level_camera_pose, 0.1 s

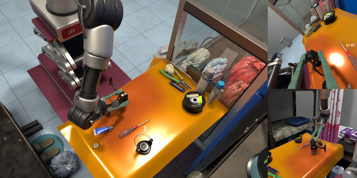R -17 796 516, 50 56 66, 49 45 -75, 41. Camera 909, 3 82 58, 100 -4 0
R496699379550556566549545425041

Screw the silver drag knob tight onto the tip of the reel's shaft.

R495699379558556559538545419032
